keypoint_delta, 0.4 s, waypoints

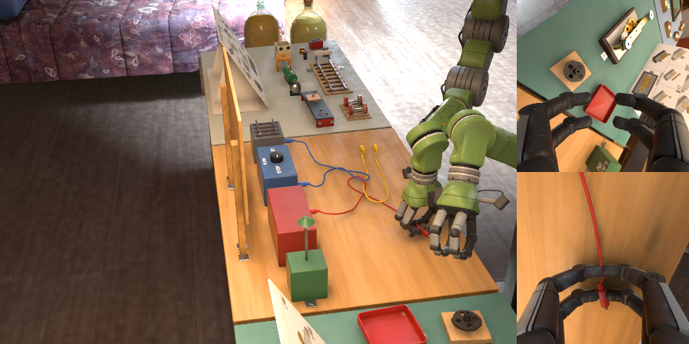R 345 969 1302, 0 100 0, 95 0 31, 0, tips 19 -6 129, 18 4 129, -18 10 129, -18 -12 129. L 330 815 1001, -23 79 -57, -51 -60 -62, 28, tips 18 22 130, 18 -22 130, -18 -22 130, -18 22 131. Base. Camera 970, -3 51 86, 100 5 0

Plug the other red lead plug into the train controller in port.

R492452515463494497464500491t500515490i500478482m500477484r500523483 L500500500502503503498497497i500500500m500500500r500500499 B500500500
